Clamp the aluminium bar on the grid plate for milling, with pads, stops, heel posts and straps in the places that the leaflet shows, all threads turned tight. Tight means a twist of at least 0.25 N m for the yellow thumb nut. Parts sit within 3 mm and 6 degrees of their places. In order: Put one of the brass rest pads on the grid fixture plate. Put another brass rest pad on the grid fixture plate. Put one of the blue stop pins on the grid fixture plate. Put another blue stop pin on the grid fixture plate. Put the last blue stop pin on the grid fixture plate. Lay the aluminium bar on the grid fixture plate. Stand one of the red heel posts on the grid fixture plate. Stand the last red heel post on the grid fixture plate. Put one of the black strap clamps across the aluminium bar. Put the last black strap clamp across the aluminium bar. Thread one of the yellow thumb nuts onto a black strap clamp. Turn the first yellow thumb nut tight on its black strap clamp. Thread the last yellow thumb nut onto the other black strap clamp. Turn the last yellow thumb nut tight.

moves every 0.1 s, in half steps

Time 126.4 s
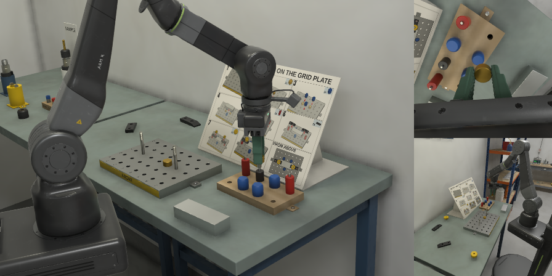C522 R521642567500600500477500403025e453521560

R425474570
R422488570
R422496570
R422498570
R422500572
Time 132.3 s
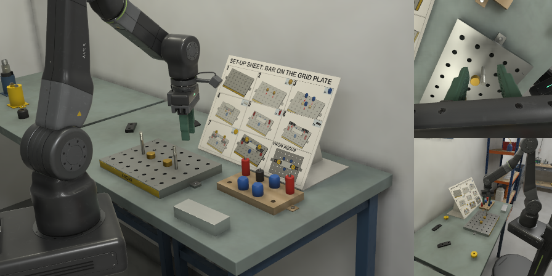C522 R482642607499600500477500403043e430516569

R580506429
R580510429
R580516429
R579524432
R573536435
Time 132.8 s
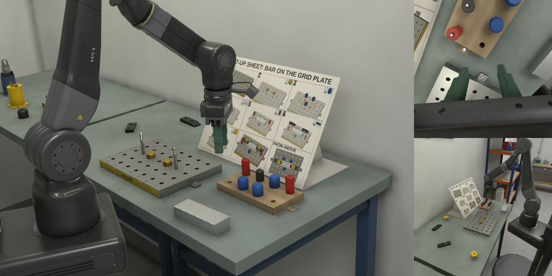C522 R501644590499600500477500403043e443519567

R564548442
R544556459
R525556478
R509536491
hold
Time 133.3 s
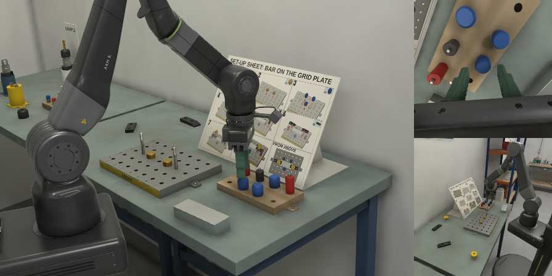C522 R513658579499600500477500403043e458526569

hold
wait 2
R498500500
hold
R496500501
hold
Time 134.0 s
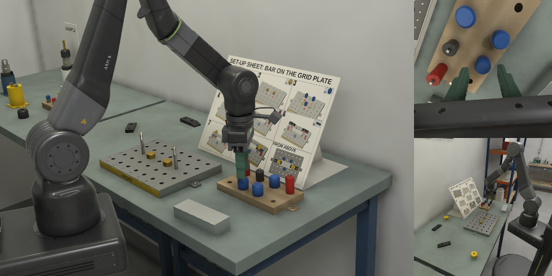C522 R513658579500600500477500403043e458526569

hold
hold
R498518500
R500534500
R500538498
R500530498
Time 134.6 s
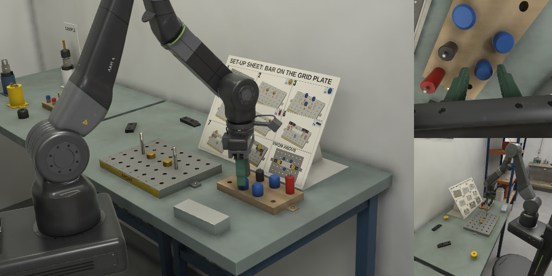C522 R513664579500600500477500403043e462528571

R498518498
hold
hold
R498498500500500500460
R498500500500500500460
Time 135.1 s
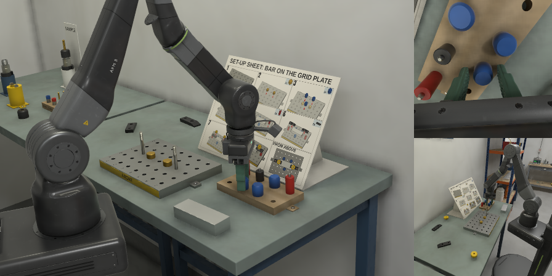C522 R513666579500600500477500403043e464530572

R498500500500500500460
R498498498
R498498498500500500468
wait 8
R500496498
hold
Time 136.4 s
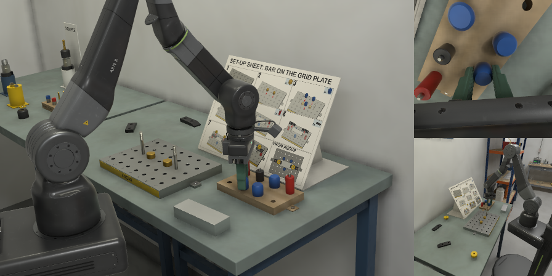C522 R513666579499600500477500403027e464530572

hold
hold
R498484498
R498468498
R496454501
R492444503
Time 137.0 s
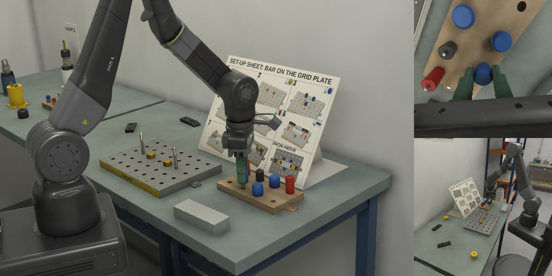C522 R513662579500600500477500403027e459527570

R476430514
R455424525
R437434538
R426448547
R419462551
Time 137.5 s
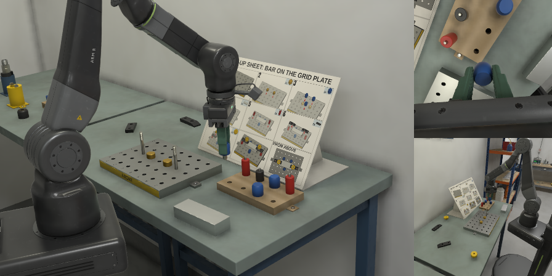C522 R501643587500600499477499403027e440518565

R413472553
R411480554
R411486554
R411490556
R411492556
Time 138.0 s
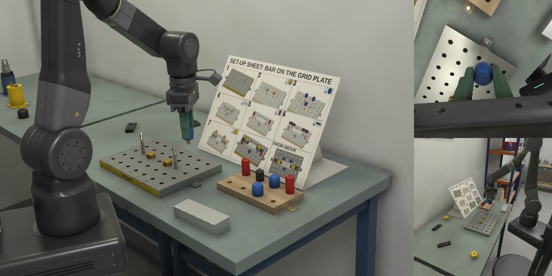C522 R477638602500600499477499403027e425514563

R411496556
R411502556
R415518553
R421536550
R437562540
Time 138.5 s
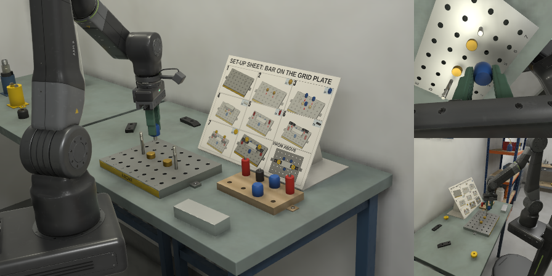C522 R455641617500600499477499403027e418514567

R456578529
R476576516
R491562505502500500500
R498536498
hold
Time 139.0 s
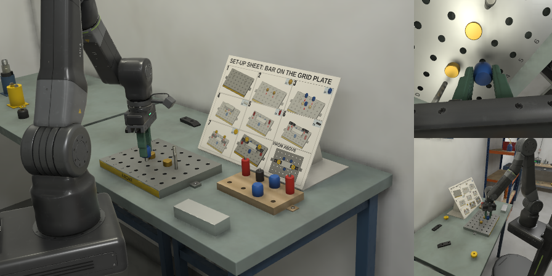C522 R448658621500600500477500403027e421519583

hold
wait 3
R502500498
hold
hold
hold
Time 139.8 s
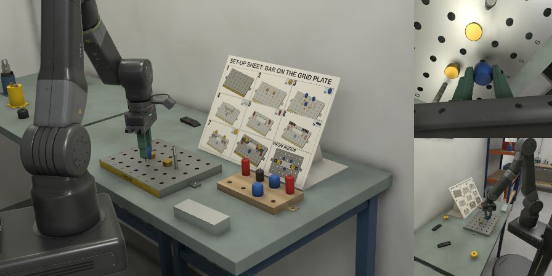C522 R448658621500600500477500403027e421519583

R500508500
R500516500
R500520498
R500520498
R500520498
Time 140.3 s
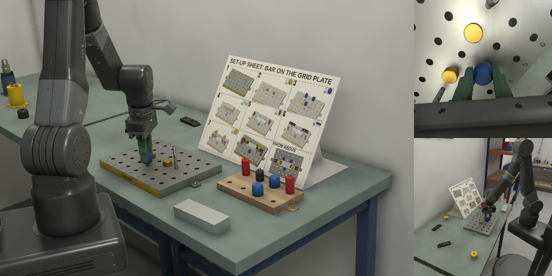C522 R448663621500600500477500403027e422521588

R500518498
R500510498
hold
hold
R500498498500500500513
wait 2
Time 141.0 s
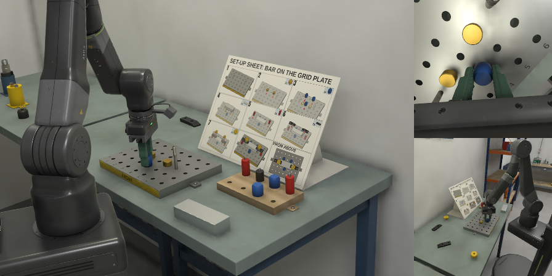C522 R448665621500600500477500403027e423523590

hold
hold
hold
R502468498500500500503
R505434495500498500500
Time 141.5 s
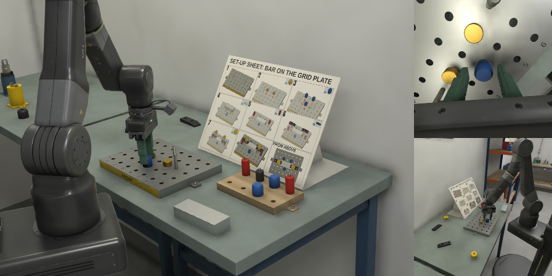C522 R449660621500600500477500403043e422521588

R521416481502494500500
R544418467500490500500
R566434454500486500500
R579452444500484500500
R588470438498484500500
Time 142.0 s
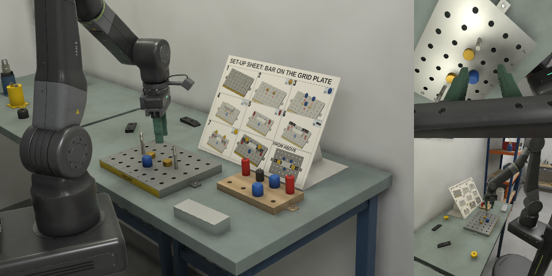C522 R464643610500600501488501401043e421514567

R592480436498484500500
R591490434498482500500
R591494434500480498500
R593498434500480498500
R593502434498482498500
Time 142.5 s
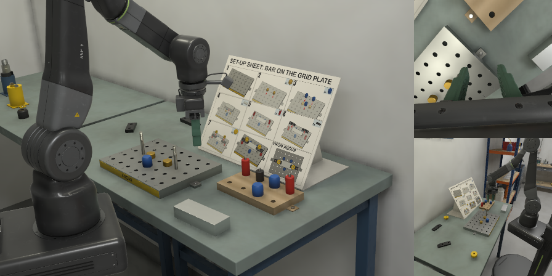C522 R488640593499600501505501400043e430515563

R593508434498482498500
R592512436498480498500
R592518436500482498500
R590526436500484498500
R584540439498484498500
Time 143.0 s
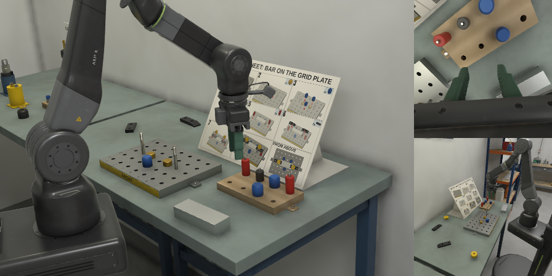C522 R512645576500600501521501402043e446519563

R573554447498486498500
R551562464500488498500
R527560480500492500500
R509540491
hold
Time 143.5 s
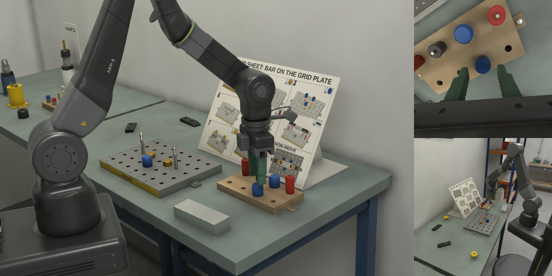C522 R522658569499600500528501404043e463527564

hold
hold
R500500500
hold
R498508500
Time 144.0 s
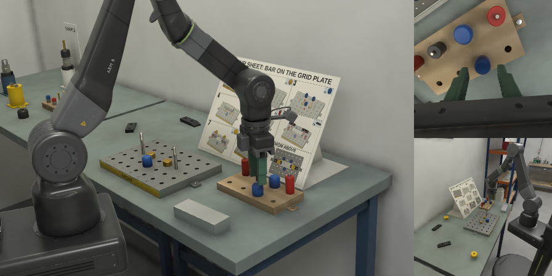C522 R522658569499600500528500404043e463528564

R498526500500500498500
R498538500
R498536498
R498524498
hold
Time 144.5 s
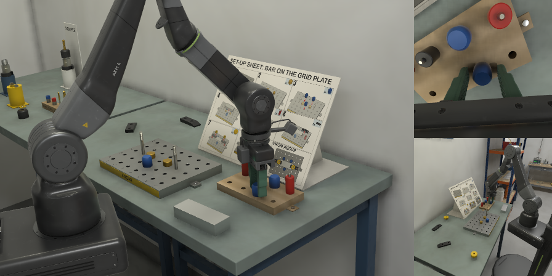C522 R522666569500600500528500404043e468531566

R498500500
R498498500500500500460
R498500500500500500460
R498500498500500500460
hold
R500498498500500500472
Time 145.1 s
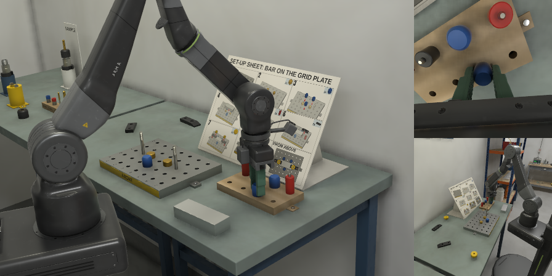C522 R522666569500600500528500404028e469531566

R500498500
hold
hold
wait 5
R496498501
hold
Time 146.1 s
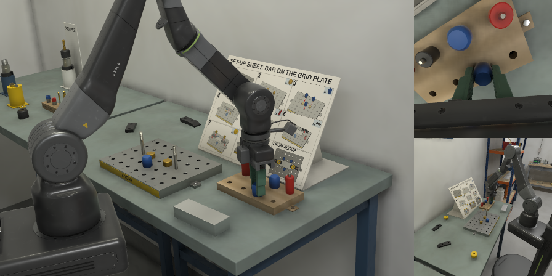C522 R522666569500600500529500404028e469531566

hold
R498498498
hold
R498496498
R498484500
R498470500
R494456503
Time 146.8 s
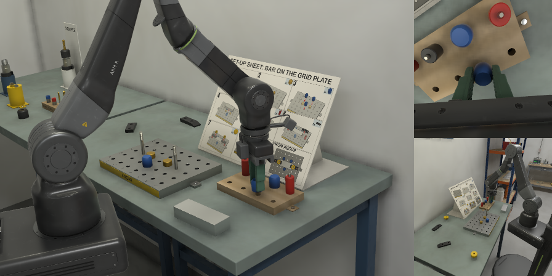C522 R521662569500600500529500404028e466530566

R489450510
R470450531
R451454552
R437464566
R432474573
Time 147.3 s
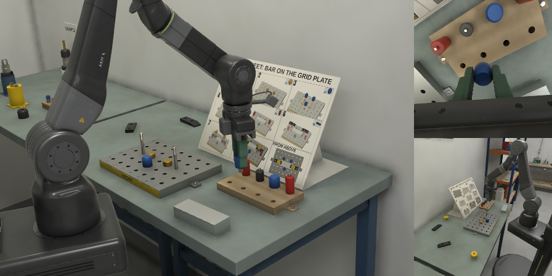C522 R510651581500600500528500404028e453523566

R430482575
R430486575
R430492573
R430494575
R430496575
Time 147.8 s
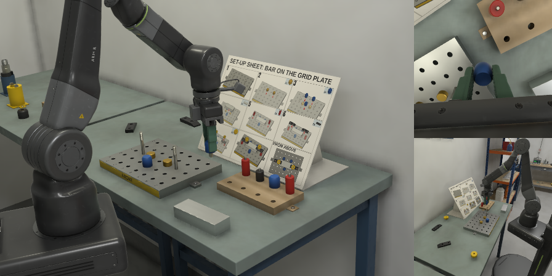C522 R492648602500600499528499404028e440519572

R430496575
R430500575
R432506573
R436520570
R443534563
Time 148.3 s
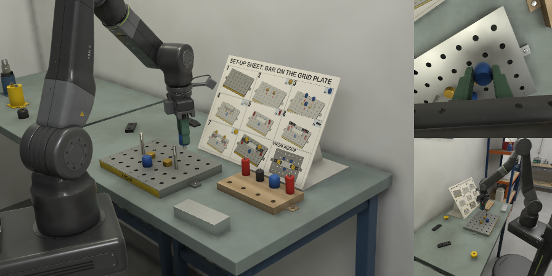C522 R476650620500600499528499404028e432520580

R460544544
R479546523
R493530507
hold
hold
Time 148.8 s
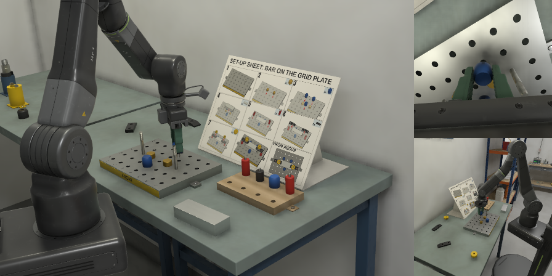C522 R470658626500600500529500404028e433524589

hold
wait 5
R500508498
R502518498
R502520498
R500520498
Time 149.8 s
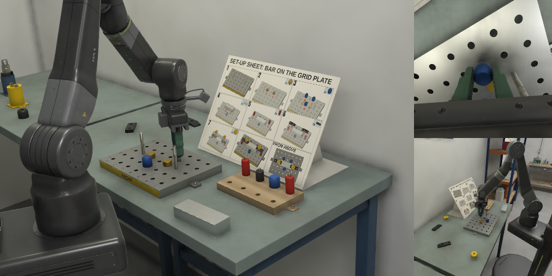C522 R471661626500600500529500404028e434525591

R497520496
R499518496
R500510498
hold
hold
R500500498500500500513
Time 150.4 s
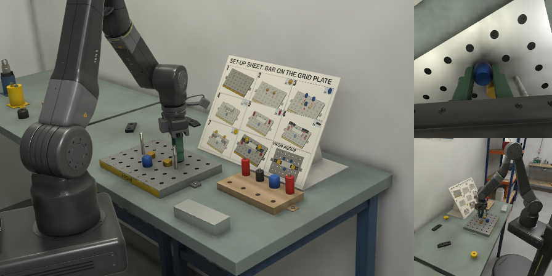C522 R470665626500600500529500404028e435527594

hold
hold
hold
hold
hold
R500466498500500500503
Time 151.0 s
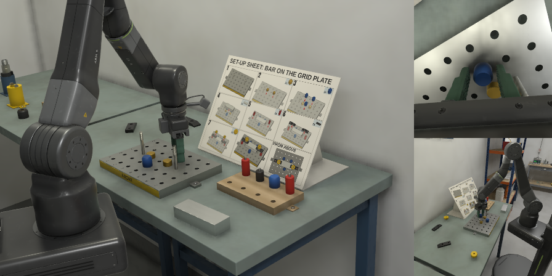C522 R470665626500600500529500404041e436527594

R501430496
R510406488500502500500
R523402480500506500500
R544410467500508500500
R560424453500508500500
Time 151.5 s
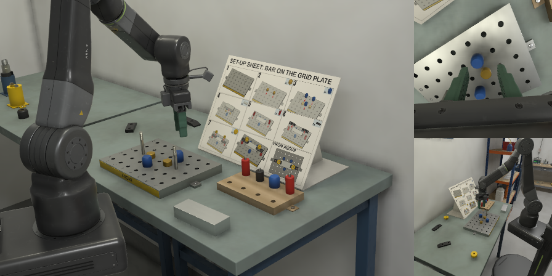C522 R476643622500600500525500403044e429518577

R574442442500508500500
R582460437500508500500
R587476432498508500500
R589486432498508500500
R591496432500510498500
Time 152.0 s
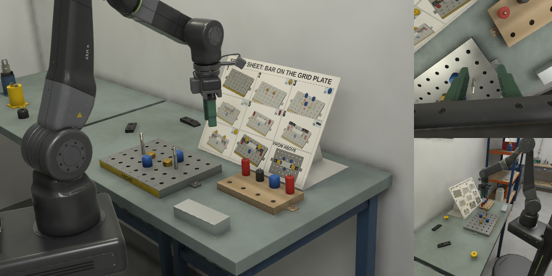C522 R495633607499600500519500402044e435517568

R591502430500510498500
R589512430500510498500
R589520432498510498500
R586534437498508500500
R580548440500508500500
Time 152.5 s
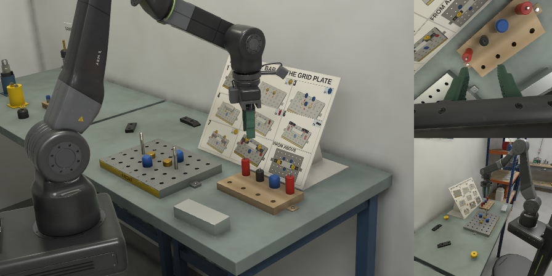C522 R521637588499600500509500400044e451522567

R567568450500508498500
R551582460500506498500
R529582476500504498500
R512570488500504498500
R501540496
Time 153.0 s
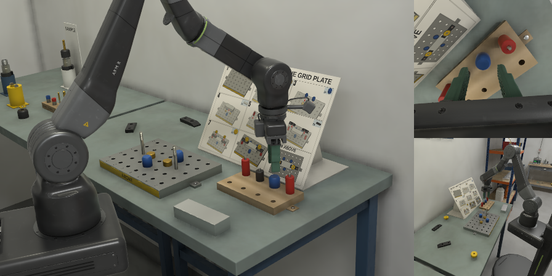C522 R533656579500600500504500400044e468532569

hold
R498500500
hold
hold
hold
hold
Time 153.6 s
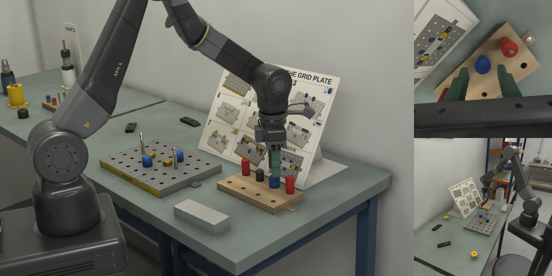C522 R533658579500600500503500400044e469533569

R498498500
hold
R498498500
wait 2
R498516498
R498534498
R500540500
R500532500
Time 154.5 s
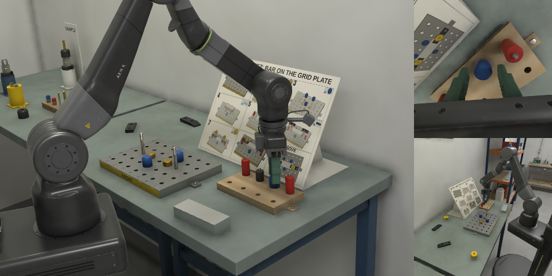C522 R533663579500600500503500400044e472535571

R498518498
hold
hold
R498498500500500500460
R498498500500500500460
R498498500500500500460
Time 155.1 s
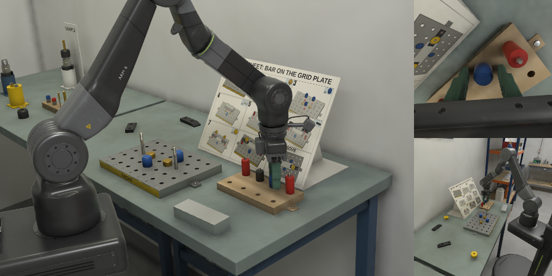C522 R533666579500600500503500400044e474536571

R498498498
R498498498500500500472
hold
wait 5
R498484500
R498468500
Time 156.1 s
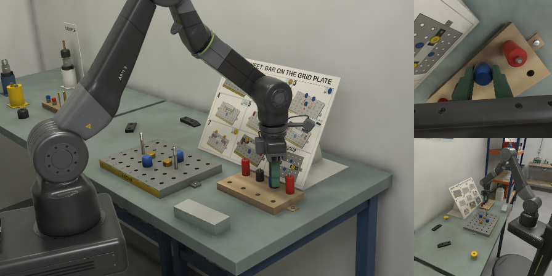C522 R533665579500600500503500400027e473536571

R498450500
R496438501
R485422510
R469416525
R446438544
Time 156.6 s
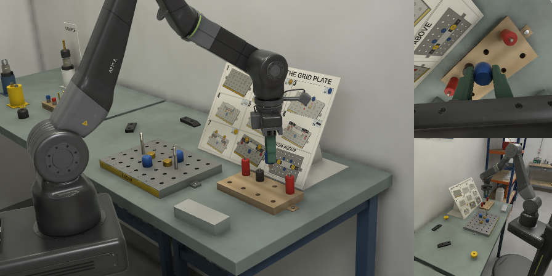C522 R530648582500600500503500400027e462527568

R426470558
R417492565
R415496567
R415498567
R415498567
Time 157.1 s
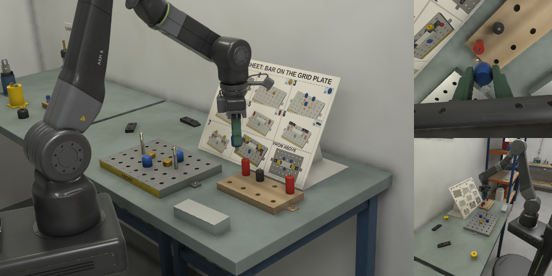C522 R509644599500600500503500400027e447522572

R415498567
R415500567
R415500567
R415502567
R417504567
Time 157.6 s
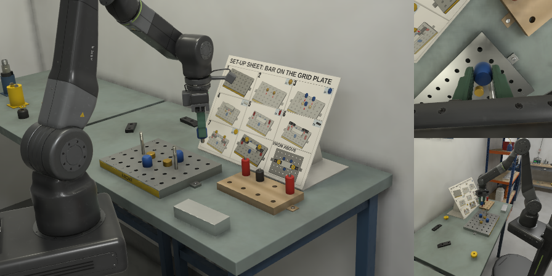C522 R486644617500600500503500400027e435520577

R417508567
R417514565
R417520565
R422530562
R430540557
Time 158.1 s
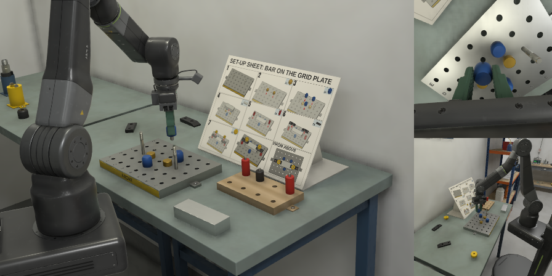C522 R465649635500600500503500400027e427521586

R451550540
R473550522
R489532508
hold
hold
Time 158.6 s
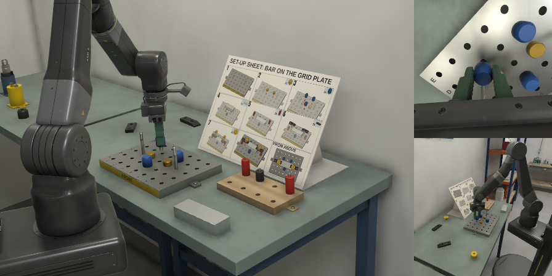C522 R457658642500600500503500400027e426526595

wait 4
R502498498
hold
hold
hold
R500508498
R501516496
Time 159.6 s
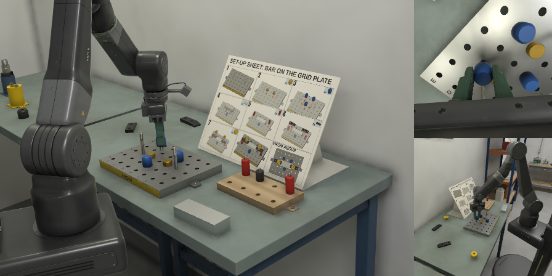C522 R457659642500600500503500400027e426526596

R501520496
R500520498
R500518500
R500518498
hold
